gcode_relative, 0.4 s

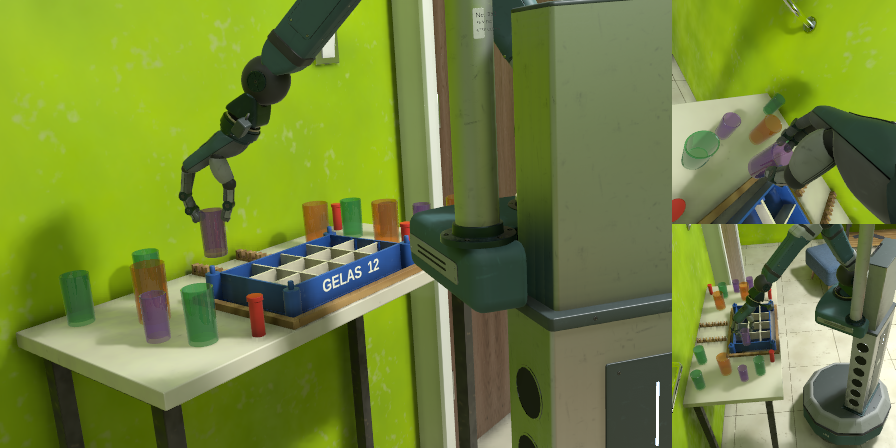R 332 470 183, 1 1 -100, 52 85 1, 35, tips 15 22 124, 22 71 125, 4 71 125. Base. Camera -848 504 411, 96 -19 -22, -22 -97 -8

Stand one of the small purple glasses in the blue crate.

G91 G1 X-5.3 Y-86.5 Z-5.6 A-0.2 B-0.1 C-5.3 S19.6
